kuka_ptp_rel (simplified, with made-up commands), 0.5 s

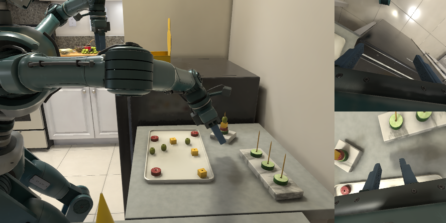R joints 98 48 -112 93 -114 62 72, 592 -298 78, 47 -15 -87, -31 -95 0, 41. L joints 137 57 -103 119 125 -101 62, 329 229 308, 0 0 -100, 0 100 0, 110. Torso joints 340. Base. Camera 151 -891 430, 38 86 -35, 92 -40 0

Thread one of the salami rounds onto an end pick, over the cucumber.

R: PTP_REL {A1 -1.77, A2 -15.84, A3 1.54, A4 -4.08, A5 -0.31, A6 5.71, A7 12.59}
L: PTP_REL {A1 -0.09, A2 0.05, A3 -0.05, A4 0.13, A5 -0.11, A6 0.12, A7 0.03}
SET_torso({t1 1.0})
